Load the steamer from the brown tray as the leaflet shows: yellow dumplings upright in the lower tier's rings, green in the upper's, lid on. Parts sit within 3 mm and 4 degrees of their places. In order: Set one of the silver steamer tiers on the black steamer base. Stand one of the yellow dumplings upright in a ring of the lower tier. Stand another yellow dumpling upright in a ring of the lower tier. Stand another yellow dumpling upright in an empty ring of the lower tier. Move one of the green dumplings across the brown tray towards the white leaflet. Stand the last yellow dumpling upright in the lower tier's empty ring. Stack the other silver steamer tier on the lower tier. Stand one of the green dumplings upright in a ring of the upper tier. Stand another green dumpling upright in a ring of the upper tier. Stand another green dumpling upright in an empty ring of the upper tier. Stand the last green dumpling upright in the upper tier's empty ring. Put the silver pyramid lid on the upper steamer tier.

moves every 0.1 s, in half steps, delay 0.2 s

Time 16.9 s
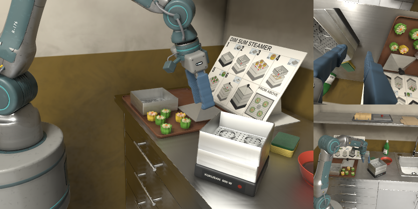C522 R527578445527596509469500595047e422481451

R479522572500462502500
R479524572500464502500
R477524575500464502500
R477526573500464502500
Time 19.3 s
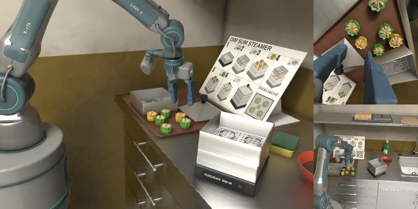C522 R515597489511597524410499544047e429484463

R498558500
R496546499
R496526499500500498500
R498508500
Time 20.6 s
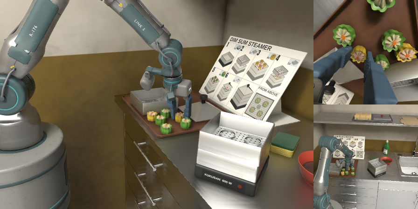C522 R515611489511597524410499544035e435488464

R498454500
R498458500
R498472500
hold
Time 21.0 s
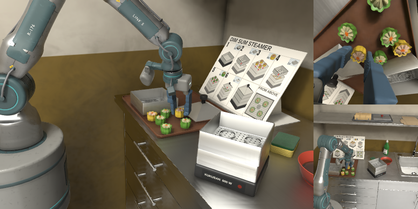C522 R515604489511597524410499544035e431486463

hold
hold
R504480489500506500500
R509460476500512500500
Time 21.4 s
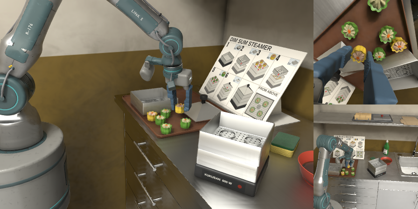C522 R515602489511597524410499544035e430485463

R517446455502524498500
R526444441503534497500
R530446432502538498500
R530448430502538498500
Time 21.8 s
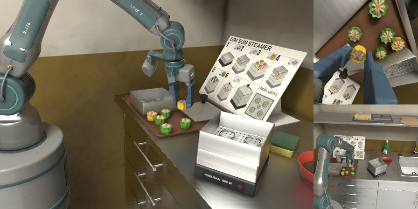C522 R518594483515596523417500556035e427483460

R530452430502536498500
R530456430502538498500
R530460432502538498500
R528464432501538496500
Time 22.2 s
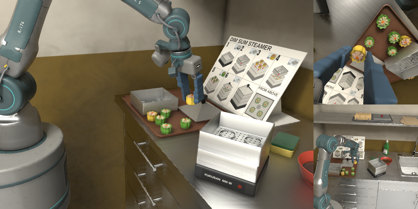C522 R525584468521596520435499576035e425482455

R528468430499538496500
R528472430499538496500
R530474430499538496500
R528478430499538496500
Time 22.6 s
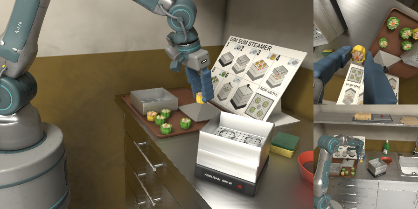C522 R532577453528595513459499591035e425483452

R528482430499538496500
R528484430499538496500
R528488430499538496500
R528492430499538496500
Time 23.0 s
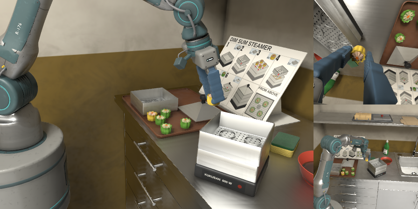C522 R538574438533594505487499599035e428484449

R528494430499538496500
R528498430499538496500
R527500428497538495500
R525502429497538495500
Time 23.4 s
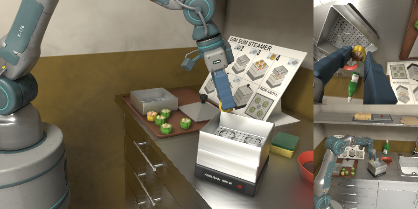C522 R544573425534594497511499599035e432487446

R526504431497536497500
R524506433497536497500
R521506446497530497500
R512502463497520497500
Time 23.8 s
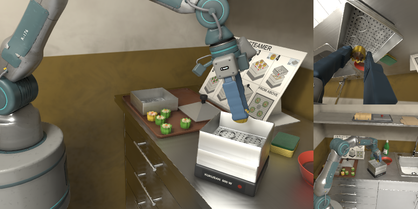C522 R551574409534593486538500592035e439492442

R504498481498510498500
hold
R498496500
hold
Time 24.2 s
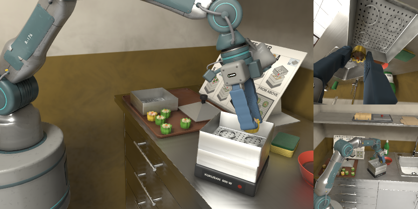C522 R554575400532593480553500585035e444495439

hold
R497512503
R497530503
R497544503
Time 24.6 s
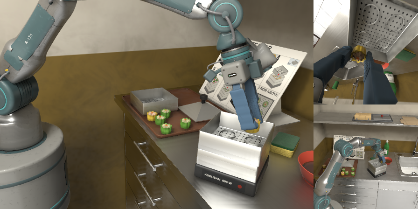C522 R555575400532592479553500585035e444495439

R498550500
R498542500
R496532501
R497518503
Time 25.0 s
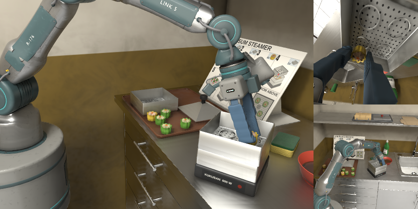C522 R555586401532592479553501585035e446497439

R495510503
R495504503
R493500504
R495500503505500505500
